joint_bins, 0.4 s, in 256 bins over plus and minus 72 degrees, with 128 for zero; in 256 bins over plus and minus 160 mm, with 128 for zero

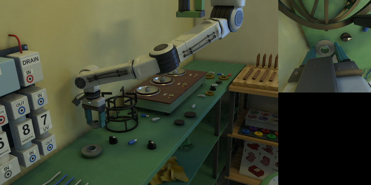R joints -74 74 95 55 -79 -77 108, 777 399 76, 0 0 -100, -100 1 0, 64. Torso joints 488. Base. Camera -3 1261 658, 50 -79 -37, -86 -51 -6

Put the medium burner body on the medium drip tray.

122 141 119 148 123 111 115 139 128 128 128 128
